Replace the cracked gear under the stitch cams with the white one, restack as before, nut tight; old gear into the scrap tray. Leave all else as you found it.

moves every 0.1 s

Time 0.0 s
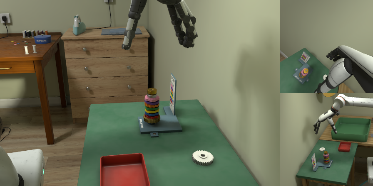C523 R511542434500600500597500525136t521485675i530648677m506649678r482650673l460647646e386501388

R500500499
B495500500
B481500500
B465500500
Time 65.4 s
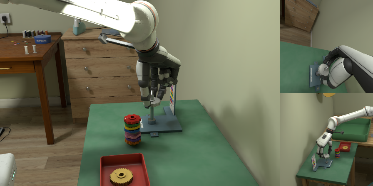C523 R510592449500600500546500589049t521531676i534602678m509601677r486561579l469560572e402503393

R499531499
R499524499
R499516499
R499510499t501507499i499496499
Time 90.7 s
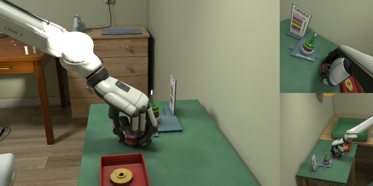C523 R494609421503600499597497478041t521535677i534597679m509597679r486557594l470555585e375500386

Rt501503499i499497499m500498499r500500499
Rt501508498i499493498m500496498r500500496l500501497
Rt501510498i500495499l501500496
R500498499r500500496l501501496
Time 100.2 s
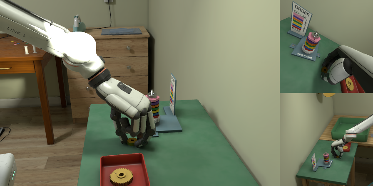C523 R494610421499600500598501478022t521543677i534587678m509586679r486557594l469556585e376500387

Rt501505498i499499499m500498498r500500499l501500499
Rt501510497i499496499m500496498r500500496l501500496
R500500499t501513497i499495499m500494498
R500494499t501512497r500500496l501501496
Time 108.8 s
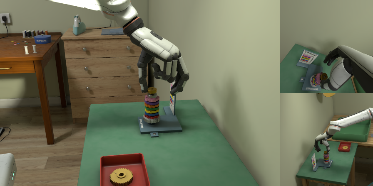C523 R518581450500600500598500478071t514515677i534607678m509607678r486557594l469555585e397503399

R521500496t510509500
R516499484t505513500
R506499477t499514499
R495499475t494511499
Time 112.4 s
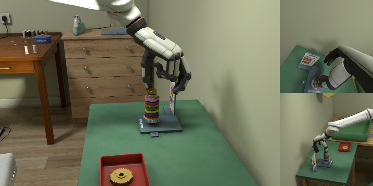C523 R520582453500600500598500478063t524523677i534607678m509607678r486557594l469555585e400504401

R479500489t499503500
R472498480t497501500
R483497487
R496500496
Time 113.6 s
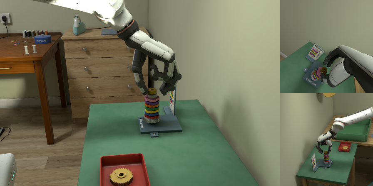C523 R511582449499600499598501520036t522539676i533596677m509596676r486557592l470556583e389501392

R500498498501475499500t501522494i499491498m499491498r500501497l500501498
R499499498501475500500t502532489i498487496m499487495r500500496l501501496
R500498499501475500500t498496501i501503501m500503502r500500502l500500502
R502497501501475499500t499491503r500500503l500500503
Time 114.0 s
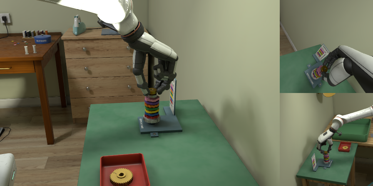C523 R510583448499600499584501555023t521545675i533590676m508587674r486557590l470556581e390501392

R502497501501474499500t500489503i501508503r500500503l500500503
R500499499501474500500t500494501i500502501l500500501
R499500499501472501500t500499500
R498500500501468501500t500502499
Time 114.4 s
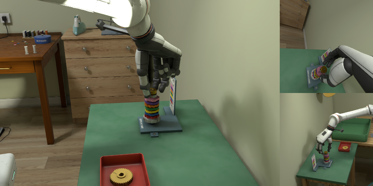C523 R510582449500600499556501583040t521535677i534597679m509596678r486557593l470556585e397502392

R498500500501466501500
R498499499501465501500
R498499499501466501500
R499500499500474501500
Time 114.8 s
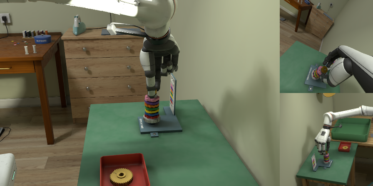C523 R510582449501600500508500600038t521537676i534597678m509596678r486557593l470556585e411507394

R499500499500482501500t500502501i500496500m500497500
R498500500500491501500t500507501i500490500m500491500
Rt500512500i500492500m500488500
R499499499500500501500t500506499i500493499m500494499
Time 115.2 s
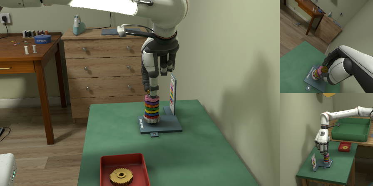C523 R509582449501600500491500600024t521543677i534588679m509588678r486557593l470556585e417509395

R500499499i500498499m500499499
Rt501512496i499494498m500495497r500500498l501500498
Rt502523493i498489497m499489496r500500496l501500496
Rt503535487i497483494m499484493r500500496
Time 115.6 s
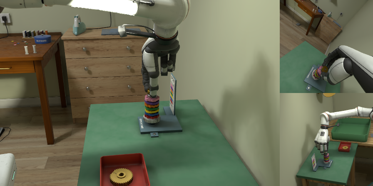C523 R509582449500600500491500600020t522545676i534586678m509587678r486557591l470556583e417509395

Rt504539485i497481493m499482492r500500496l501501496
Rt504538485r500500496l501501496
Rt503536486i497482494m499483493r500500496
Rt503534487i497484494m499484493r499501496l500501497
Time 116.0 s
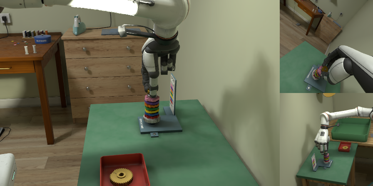C523 R509582449500600500491500600019t522546676i534585678m508586677r487557586l470557578e417509395

Rt502531489i497485495m500485494r499501496l500501497
R499498500500503500500t502528490i497486495m500487494r500501496l500501497
R499498500500517500500t502527491i497487496m500488495r500501497l500501497
R499498500500532500500t502526492i498488496r500502498
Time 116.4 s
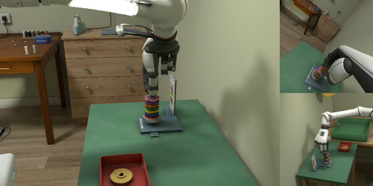C523 R509582449499600500502500600019t522545676i534585678m509586678r486558582l470558574e414508394

R499498499500538499500t501522493i498490497m499490496r499502498l500501498
R499498499500538499500t502524492i498489496l500501499
R499498499500535498500t502523493i498490497r499502499
R499498499500531498500
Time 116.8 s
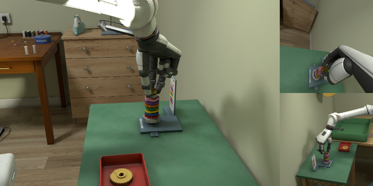C523 R509582449498600500554501584019t521545676i534585678m508587678r486560580l469560572e398502392

R500498499500529498500t502524492i498489496m500489495
R500498499499527499500
R499498499499525499500
R500498499500524499500
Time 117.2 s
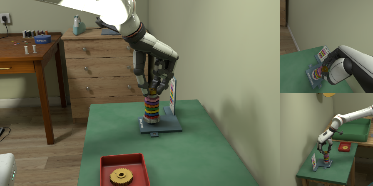C523 R509582449499600500583501555019t521545676i534585678m509587678r485561580l469560572e389501391

R499498499500524499500
R499498499499525500500t502525492i498488496m500488495
R500498500499525500500
R500498500500526500500t503526492
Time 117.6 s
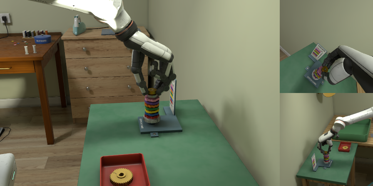C523 R509582449499600500598500521019t521545676i534585678m509587678r485561580l469560572e387500392

R499498499500528500500
R500498499499531500500
R500498499499535500500t504524492
R500498499499538500500t504523493i497490497m499488495
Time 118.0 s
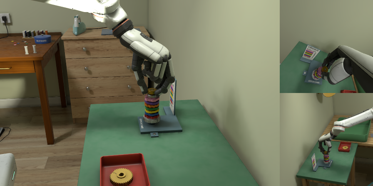C523 R509582449500600501597500475019t520546677i534585678m509587678r485561580l469560572e391501395

R500499499499540501500
R499499499499541501500t504522493m499489495
R499499498499542501500t504521493
R499499498499541501500i498491497
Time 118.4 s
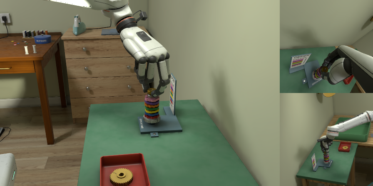C523 R510582449501600501565500424019t520545677i533585678m509587678r485561580l469560572e402505406

R499499498500542502500m499490496
R499499498500541502500m499489496
R498499498500529502500
R498500499500513502500t508522494i498491497
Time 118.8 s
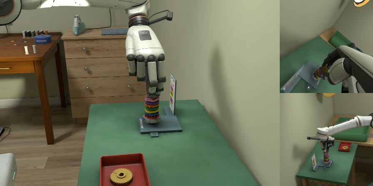C523 R510582449502600500517500401018t517546676i534584678m508586678r485561580l469560572e417514417

hold
hold
R498499498500513502500t510520494m500490496
R498499497500526501500t510519494i498492497m500491496
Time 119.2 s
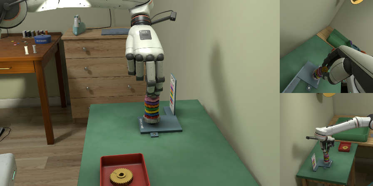C523 R510582449501600499507499400018t518546676i534585678m508586678r485561580l469560572e420517419

R498500498501526501500t509518495i498492497m500493497
R498500498501514501500t509517495i498493498
Rt510517495
hold
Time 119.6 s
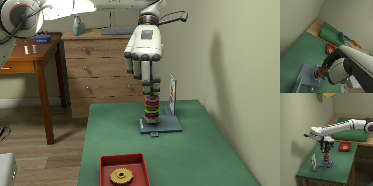C523 R510582449501600499484500401018t518546676i534584678m509586678r485561580l469560572e426522422

hold
Rt506510498i499496499m500496498
Rt500501500i500499500m500499500
Rt500499500i500501500m500501500
Rt500499500i500502500m500502500
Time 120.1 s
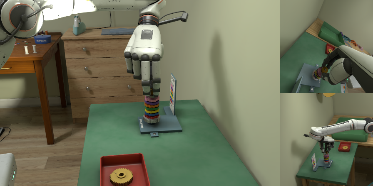C523 R510582449501600499484500401022t517543677i535585678m509587678r485561580l469560572e426523422

Rt501499500i499503500m500502500
Rt501498500i500502500m500503500
Rt502493500i499509500m500507500r500499502l500499502
Rt503493499i499511499m500507500r500499505l501497507
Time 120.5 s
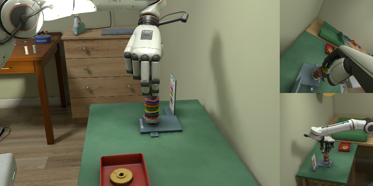C523 R510582449500600500483500401032t519539677i534592678m509593678r486560581l468559574e426523422

R499499499t503496500i499507500r501495507l501498505
Rr500498509l501498507
Ri500499500r500500505l501499506
Rr500501505l501499505
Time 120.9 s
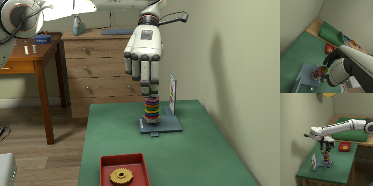C523 R509582449500600500483500401038t521536677i533596678m509596678r486558590l469556582e426523422

Rr500500503
Rl501500502
Rr500499502
R499499499500496500500
R499499499500487500500
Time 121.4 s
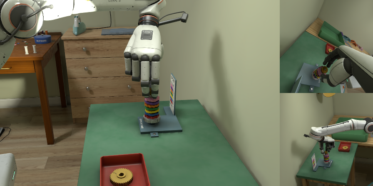C523 R510582449500600500486500401038t521536677i533596678m509596678r486557594l470556585e426522422

R499499499500477500500
R499498499500468500500
R499498499501464499500
R499498499501460499500
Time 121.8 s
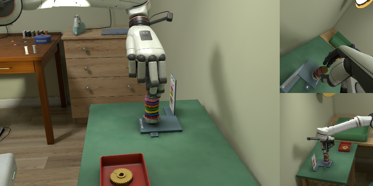C523 R510582449499600500529500404038t521536677i533596678m509596678r486557594l470556585e414513415

R499498499501457499500
R499498499500455499500
R499498498501454499500
R498498498501454499500
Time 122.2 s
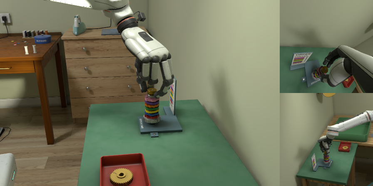C523 R510583449498600499582501443038t521536677i533596678m509596678r486557594l470556585e399504403

R498497498501456498500
R499497499501462498500
R500497498502472498500
R500498498502484499500t500506500i500496500m500495500
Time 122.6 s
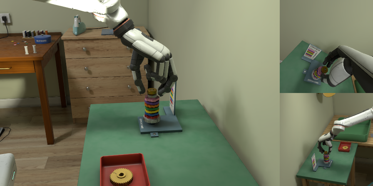C523 R509582449499600499600501495038t521536677i533596678m509596678r486557594l470556585e389501394

R499499498501493499500t500512500i500490500m500489500
Rt500511500i500489500m500489500
Rt501509497i500497499m500496498r500501499l500500499
R500499499t502521493i499493497m499492496r500500496l500500496
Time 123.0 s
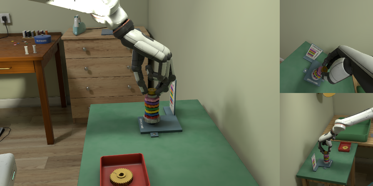C523 R509582449500600500600500501021t521545677i534588678m509587678r486557594l470556585e388501393

Rt503531488i498488495m499488493r500500496l501500496
Rt504536485i497483494m499485493r500500496l501501496
Rt505538484i497483494m500484493r500500496l501501496
Rt505539484i497482494m500483493r500500496
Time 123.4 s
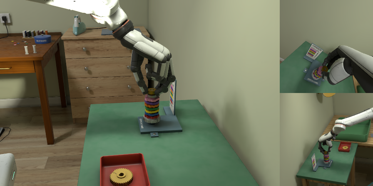C523 R509582449500600500600500501018t521548676i534587677m508586677r486557588l470557580e388501393

Rr500501496l500501497
Rt504538484r500501496l500501497
R501498500500507500500t504535486i497484495m499485493r499501496l500501497
R501499500500520500500t504533487i497485495m499486494r499501496l500501497
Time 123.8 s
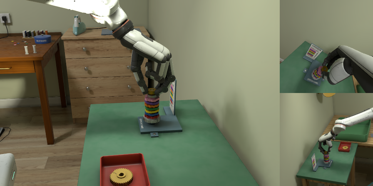C523 R509582449500600500600500497017t521547676i534587677m509586677r486558583l470558575e388501393

R501499499500530500500t504532488i497486495m499487494l500501497
R501499498500535500500t506530489i497488496r500502498
R500499498500536501500t509528490m500487494
R500499498499536501500i497489496r500502499
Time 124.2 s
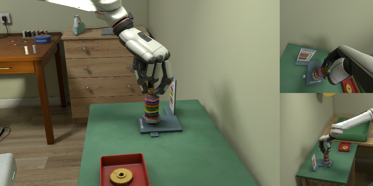C523 R509582449501600501587500451017t514548675i534586677m509587677r486559580l469559573e395502400

R500499499499536501500t513527491r499502499
R501499499499536501500t514526491m499488495
R501499499499529501500t516526491m499490496
R500499500499515501500t519526491
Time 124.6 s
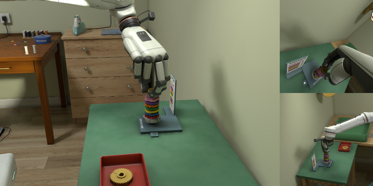C523 R509582449501600500555500416015t511549675i534587677m509584676r485561580l469559572e406507409

hold
R501498499500502500500t521525492i497487496
Rt521526491
hold
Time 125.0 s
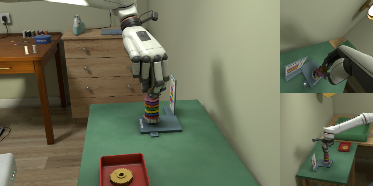C523 R509582449500600500551500414015t512549675i534588677m509584676r485561580l469559572e407508410

Rt512515496i498492497m500495498
Rt501501500i500499500m500499500
Rt500499500i500501500m500501500
Rt500499500i500502500m500502500
Rt502499500i500502500m500502500
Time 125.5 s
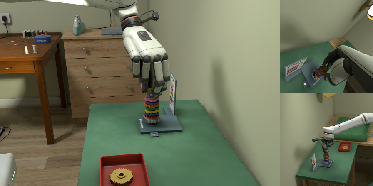C523 R509582449500600500551500414020t510546675i534589677m509586677r485561580l469559572e407508411

Rt502498500i500503500m500503500
Rt506490500i500508500m500509500r500498503l500499502
Rt509489501m500512501r501495505l501497508
Rt509491501i500504500m500508501r500498509l500499506
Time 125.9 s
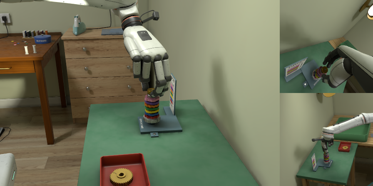C523 R510582449500600500550500414039t518536676i534597677m509596677r486557584l469557577e408508411

Rt505498501r500499506l500499503
R499495499t502496501i500505501m500505501r500499504l500500502
R499486499t501491501i500511501m500510501r500500503l501500502
R498475498500499500500t501485500i499515500m500515500r500501505l501500502
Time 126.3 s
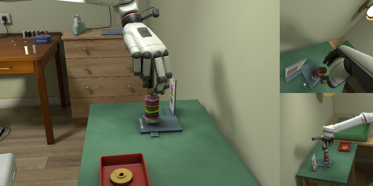C523 R510578449500600500551500414055t521529677i534605678m509605678r486557590l469557581e408508411

R496464497500497500500t500485500i499515500m500515500r500500503l501500502
R491459495500494500500r500500503l500500502
R485462493500489500500t500495500l500500502
R480468490500485500500l500499502
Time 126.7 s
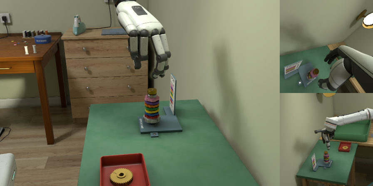C523 R505563447500600500561499421079t521516677i533617678m509617678r486557594l469557583e402505406

R477472488500483500500
R477474488500483500500l501499501
R479477490500484500500
R484481492500487500500
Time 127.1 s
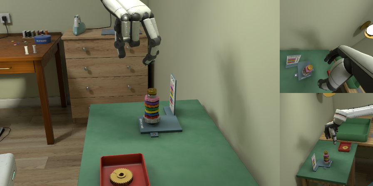C523 R496552442501600500579499438080t521516677i533617678m509617678r486557594l470555584e388501395

R489487494500492501500
R493492496500495501500
R497497498
hold
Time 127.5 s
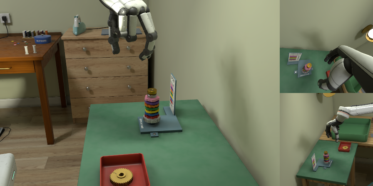C523 R494550441500600500583500444080t521516677i533617678m509617678r486557594l470555584e384500392

hold
hold
hold
hold
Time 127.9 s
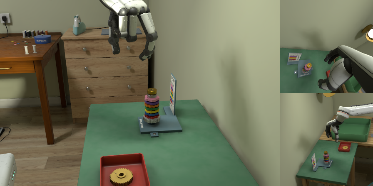C523 R494550441500600500582500443080t521516677i533617678m509617678r486557594l470555584e384500392

hold
hold
hold
hold
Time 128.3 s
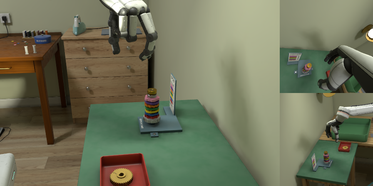C523 R494550441500600500582500443080t521516677i533617678m509617678r486557594l470555584e384500392

done
